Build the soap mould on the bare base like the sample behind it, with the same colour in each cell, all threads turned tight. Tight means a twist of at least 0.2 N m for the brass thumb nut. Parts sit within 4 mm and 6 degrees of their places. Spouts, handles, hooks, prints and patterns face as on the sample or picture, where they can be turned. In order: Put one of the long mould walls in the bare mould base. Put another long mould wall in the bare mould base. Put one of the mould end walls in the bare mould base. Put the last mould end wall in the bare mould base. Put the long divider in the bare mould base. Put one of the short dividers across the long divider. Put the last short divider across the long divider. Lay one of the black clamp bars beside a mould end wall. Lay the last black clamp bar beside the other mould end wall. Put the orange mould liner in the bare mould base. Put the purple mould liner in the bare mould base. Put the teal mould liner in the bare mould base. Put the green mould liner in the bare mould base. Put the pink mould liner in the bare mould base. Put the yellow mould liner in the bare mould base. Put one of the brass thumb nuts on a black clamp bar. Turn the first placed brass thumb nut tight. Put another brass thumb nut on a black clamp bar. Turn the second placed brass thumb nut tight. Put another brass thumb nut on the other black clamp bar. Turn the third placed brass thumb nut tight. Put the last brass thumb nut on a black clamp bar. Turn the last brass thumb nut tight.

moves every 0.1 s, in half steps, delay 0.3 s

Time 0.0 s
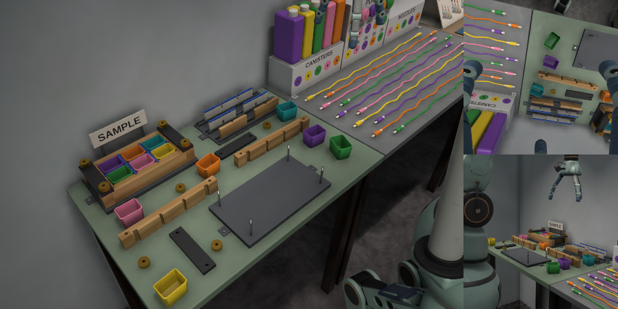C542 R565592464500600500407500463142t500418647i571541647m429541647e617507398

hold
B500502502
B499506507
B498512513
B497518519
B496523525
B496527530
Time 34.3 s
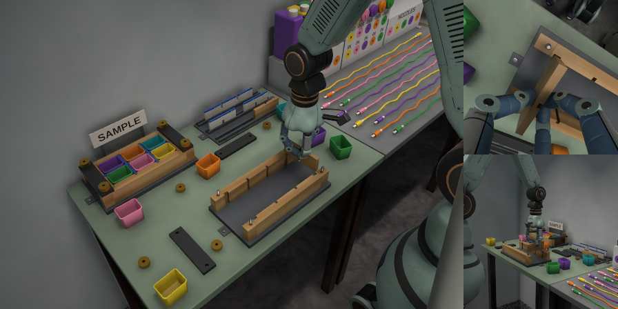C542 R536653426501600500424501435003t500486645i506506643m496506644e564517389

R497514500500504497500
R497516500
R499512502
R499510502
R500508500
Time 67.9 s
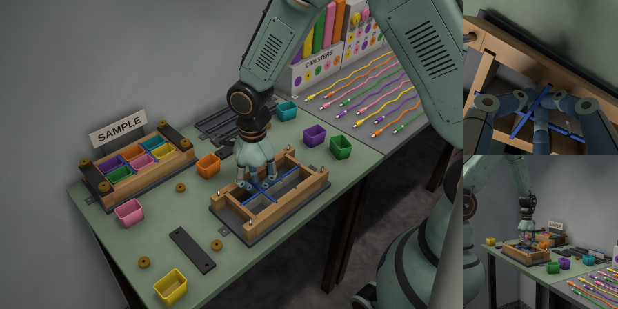C542 R508664410504600496575500566005t500485645i505505643m492505645e545528390

Ri516506505m492504502
Ri517506505m491503502
Ri519506506m491503503
Ri520506506m490503503
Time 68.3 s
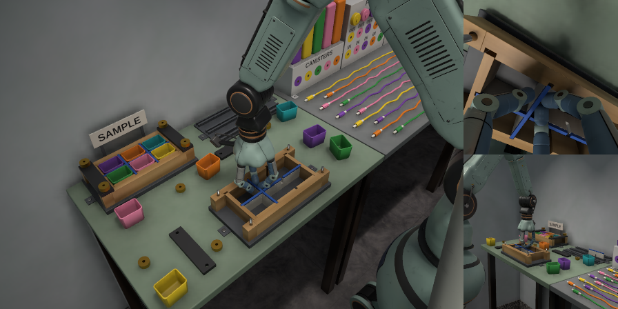C542 R508664410504600496575500566010t500483646i507506643m490508645e545528390

R499498502i521506507m490503504
R499488502i522507507m489503504
R499468504i521506506
R498446509499498502500i519505505m492502502
R498442522499490502500t500497500i516505502m497501500
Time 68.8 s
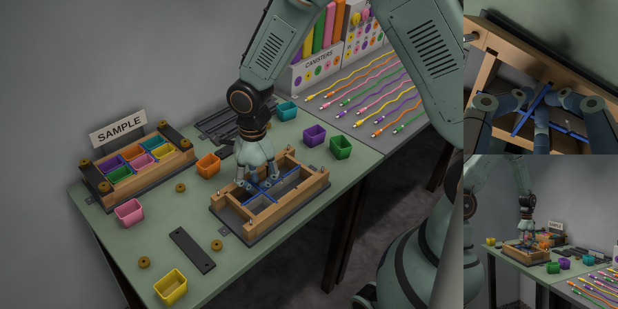C542 R508663410504600497575500566017t500482647i512508645m486509646e546527390

R500456541500480500500i496500498m502500498
R499476570500466500500t500497500i488497497m504499498
R498490597500454500500i487496497
R498500612502446501500
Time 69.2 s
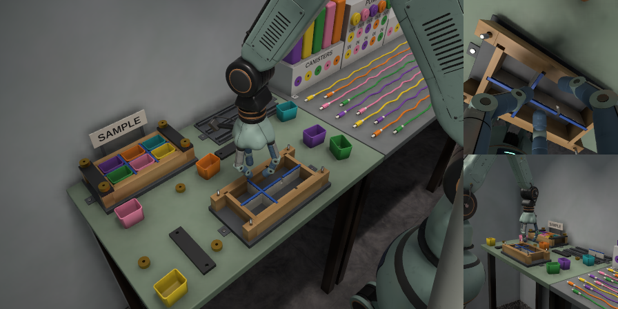C542 R508652414503600496572501570037t500481647i532514650m478511648e551522387

R499502617502444501500
R500500619502442501500
R500500619503442503500
R498502621503442503500
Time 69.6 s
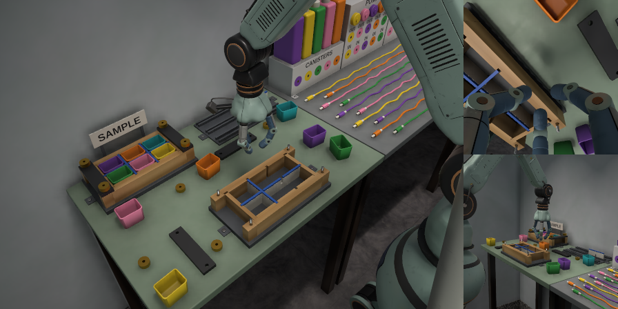C542 R507650435503600497542501591027t500479647i519511647m481510647e551526394

R498502621503440503500
R498502621502440501500
R500500622502442501500
R499502617500444503500
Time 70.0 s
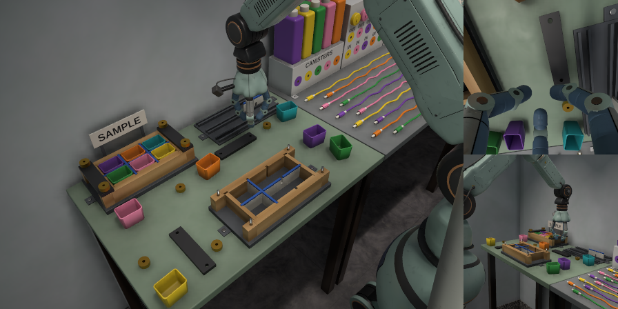C542 R507650462502600499500501600027t500479647i519510647m481510647e550535406

R498502615500444503500
R498502602502450501500
R499506580503462503500
R498512553503474503500
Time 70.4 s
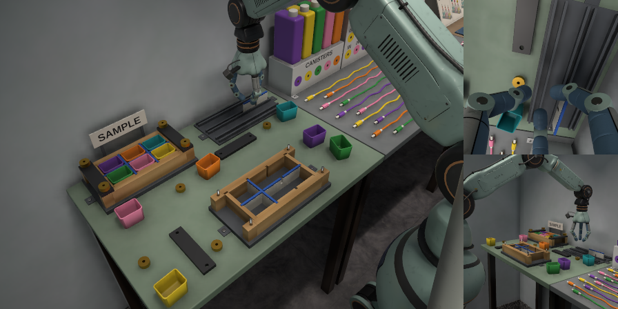C542 R507650488501600499457502590027t500479647i519510647m481510647e549550420

R498518527502486501500
R498518512
hold
hold
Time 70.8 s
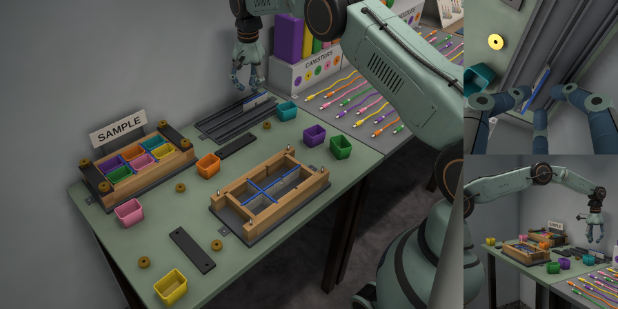C542 R507652503500600499436501576027t500479647i519510647m481510647e549568430

hold
hold
R498512499
R498526499
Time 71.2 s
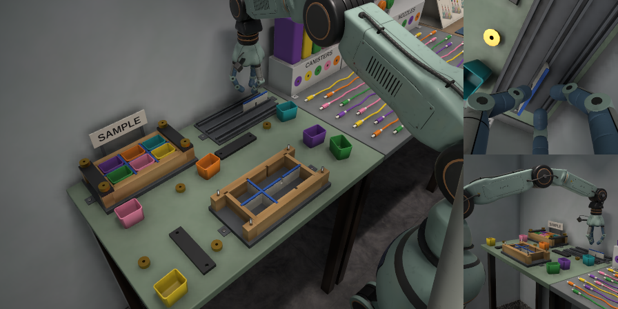C542 R507654504500600500435500576027t500479647i519510647m481510647e549571431

R498538499
R500544500
R500538500
R500528500t500505500i495498500m504498500
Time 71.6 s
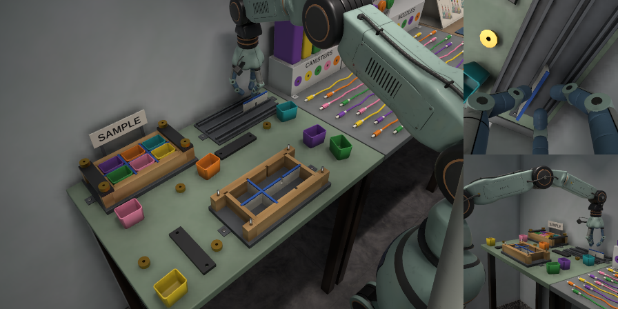C542 R507658504500600500435500576027t500479647i519510647m481510647e548572431

R500516500
R500504500500502500500t500505500i495497500m504498500
Rt500505500i495497500m504498500
Rt500505500i495497500m504498500
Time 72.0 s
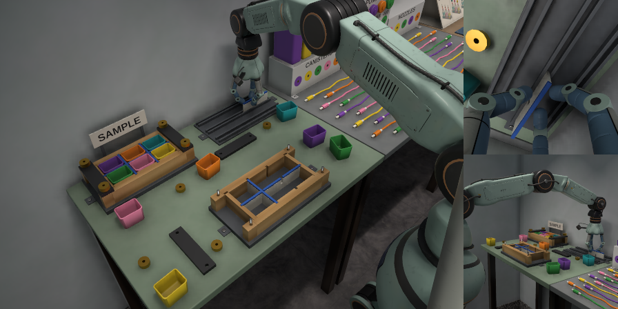C542 R507666504500600500435500576022t500481647i517510647m483509647e548577432

Rt500505500i495497500m504498500
Rt500505500i495497500m505498500
Rt500500499i499499500m505497500
Rt500499499i500499499m505497499
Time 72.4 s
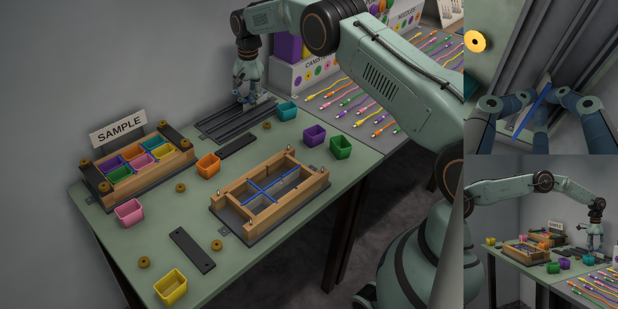C542 R507666504500600500436500576011t500487647i511507647m487507647e548577432

Rm506496499
Rm505496499
R500498500t500512494i484491490m514491490
R500486500t500524486i471484478m526484477
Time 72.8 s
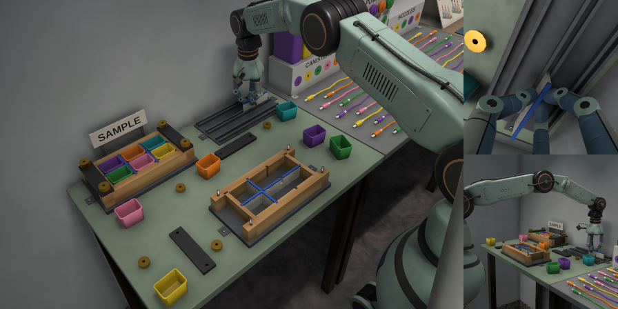C542 R507666504500600500436500576007t500487647i510506647m492506647e548577432

R500472500t500531479i465480467m533480466
R501452496500498500500m532481467
R503438484500492500500
R506446461500480500500t500528480
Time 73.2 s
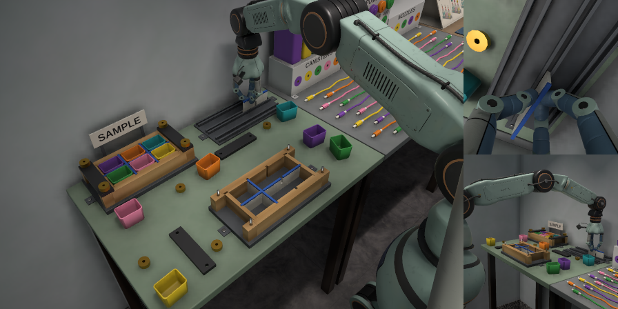C542 R507664504500600500436500576000t500489646i506504645m495504646e548576432

R512466435500468500500
R520482407498456499500
R525488388498448499500
R527490380498442499500
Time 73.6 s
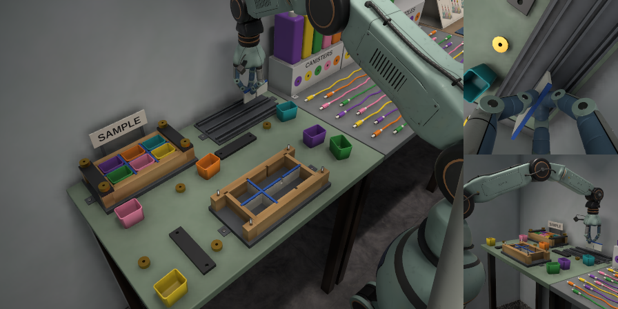C542 R508653498500600500428500569000t500489646i505504645m496504646e549564428

R528492375498440499500
R527494377498440499500
R527492377498442499500
R527492377498440499500
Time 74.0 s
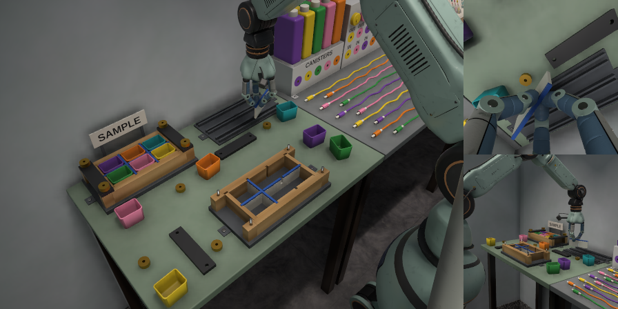C542 R513650474500600500406500535000t500489646i505504645m496504646e552542415

R528492378498440499500
R527492380498442499500
R527492377497442497500
R525494385497446497500
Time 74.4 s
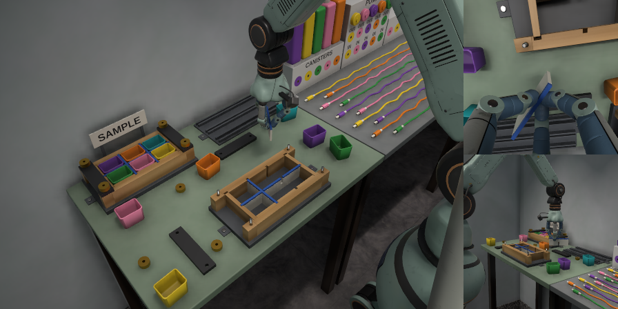C542 R519648447500600501400500490000t500489645i505504645m496504646e557526400

R523496394498448499500
R518502419497460500500
R512512445497474500500
R503522474498488499500
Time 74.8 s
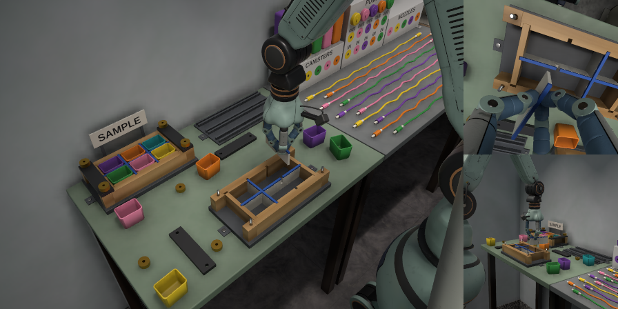C542 R525647421500600501414501450000t500489645i505504645m496504646e563516386

R501524493498496499500
R500516497
hold
R500502500
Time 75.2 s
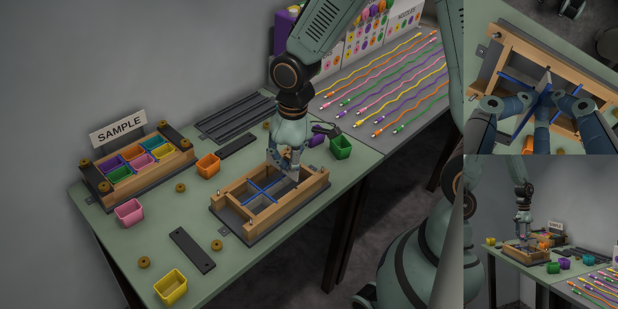C542 R527650411500600500424501435000t500489645i505504645m496504646e565514381

hold
hold
R501506498503500503500
R500512497505500504500
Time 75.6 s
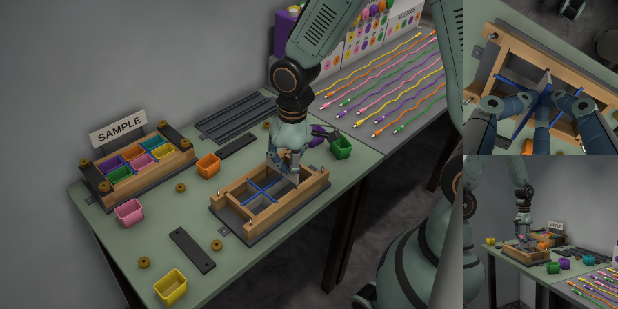C542 R527652410500600500424500435000t500489645i505504645m496504646e563515382

R500514497
R500512500502500501500
R502510501
R503508500
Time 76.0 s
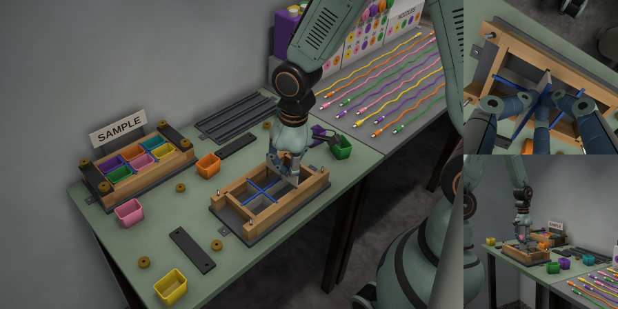C542 R527653410499600502424500435000t500489645i505504645m496504646e563515382

R500506500
hold
hold
hold
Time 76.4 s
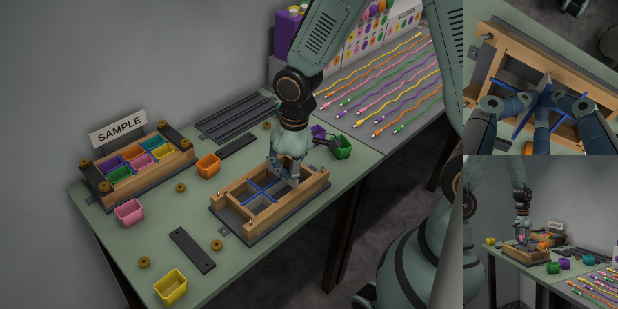C542 R527655410498600502424500435000t500489645i505504645m496504646e561516384

R500508500
R500518500
R500518500
R500514500
R500512500
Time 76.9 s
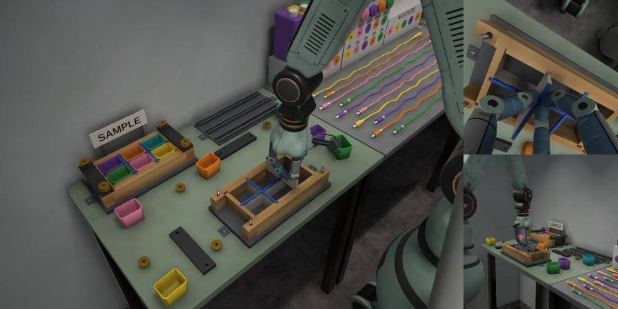C542 R527656410498600502424500435000t500489645i505504645m496504646e560517384

R500510500
R500506500
hold
hold
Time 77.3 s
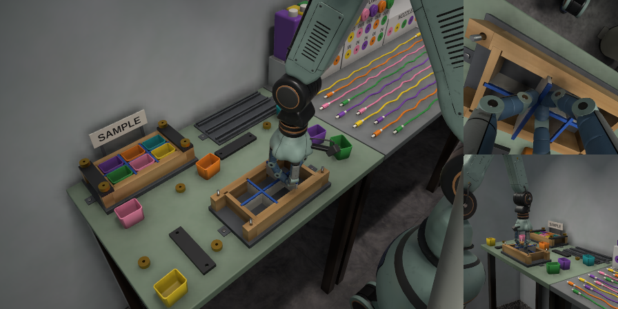C542 R527660410498600502424500435000t500489645i505504645m496504646e558519386

hold
R500508500
R500518500
R500518500498498499500
R500514500
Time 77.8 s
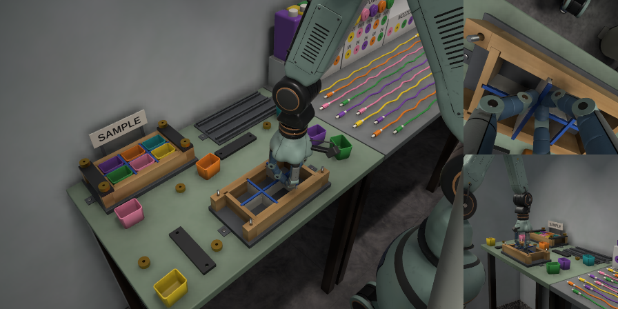C542 R527661410498600502424500435000t500489645i505504645m496504646e557519387

R503508500500500500500
hold
hold
Rt500522486i474484478m526484477
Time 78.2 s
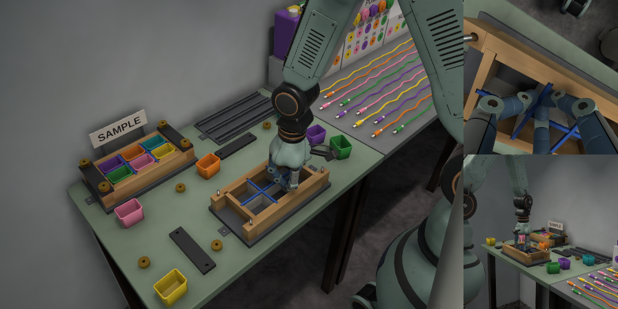C542 R527664410499600501424500435000t500489645i505504645m496504646e555521389

Rt500508496i490494494m510494494
Rt500499500i501500500m499500500
Rt500497500i503501500m498501500
Rt500497499i504502499m497502499
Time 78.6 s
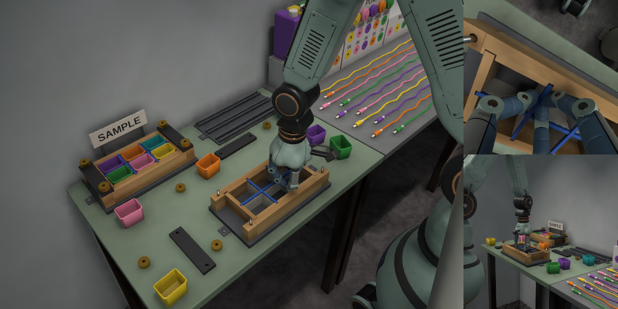C542 R527664410499600501424500435000t500489646i505504645m495504646e555521389

Ri503501500
R501502498i504501501m499501500
Rt500499501i509503503m494503501
Rt500498501i512504503m492504501
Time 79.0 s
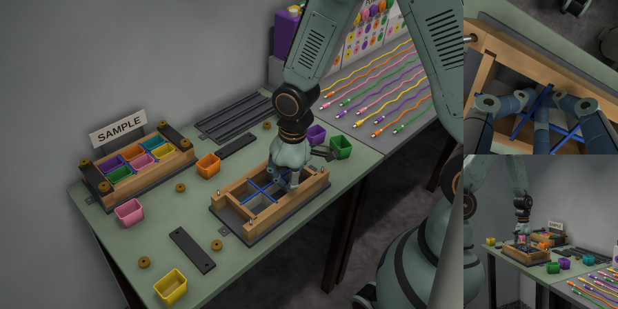C542 R527664410499600501424500435005t500486645i506506644m492506646e555521389

Ri514505504m491504501
Ri515505504m490504502
Ri516505505m490503503
Ri517505506m489503504
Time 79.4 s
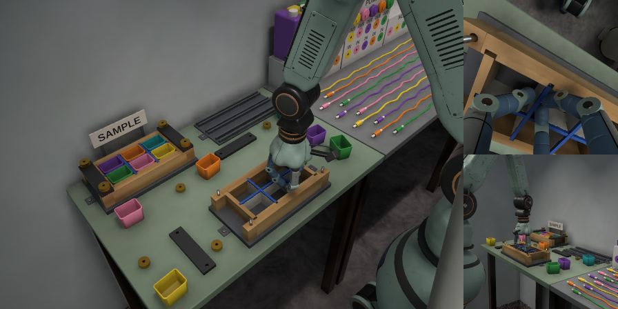C542 R527664411499600502424500435009t500484646i507506643m490507644e555521389

Ri518505506m489503504
R501500498i519505506m488503504
R501488498i521505506m488503504
R500470497t500499500i520505506m488502504
R497448495i516504505
